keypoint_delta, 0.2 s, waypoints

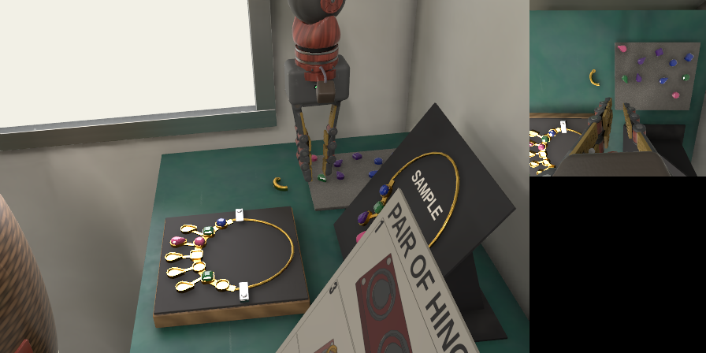R 57 491 766, -1 100 -1, 99 1 12, 22. Camera 567, -3 55 83, 100 6 0

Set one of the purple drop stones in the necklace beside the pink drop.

R532506539502499503502499503
